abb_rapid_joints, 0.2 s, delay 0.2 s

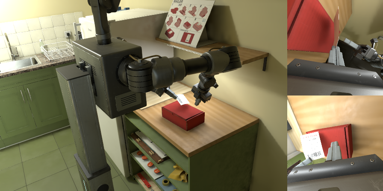R joints 91 15 -119 87 -36 6 -20, 565 -28 142, 6 43 -90, 9 -90 -42, 0. L joints 78 43 -122 117 4 -20 -18, 498 94 162, 42 -72 -56, 27 -49 83, 0. Torso joints 895. Base. Camera -344 -984 843, 45 78 -43, 84 -53 -8
T_ROB_R: MoveAbsJ [90.7,14.9,-119.0,86.6,-35.9,6.2,-20.2], vmax, fine, tool0;
T_ROB_R: g_MoveTo 0.0;
T_ROB_L: MoveAbsJ [77.8,43.4,-121.6,116.7,4.2,-20.3,-17.6], vmax, fine, tool0;
T_ROB_L: g_MoveTo 0.1;
Set_torso [895.3];
Set_base [0.0,0.0,0.0];

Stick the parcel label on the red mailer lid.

T_ROB_R: MoveAbsJ [90.8,14.8,-119.0,86.6,-36.0,6.2,-20.0], vmax, fine, tool0;
T_ROB_R: g_MoveTo 0.4;
T_ROB_L: MoveAbsJ [78.7,42.4,-122.1,115.9,2.4,-14.5,-19.4], vmax, fine, tool0;
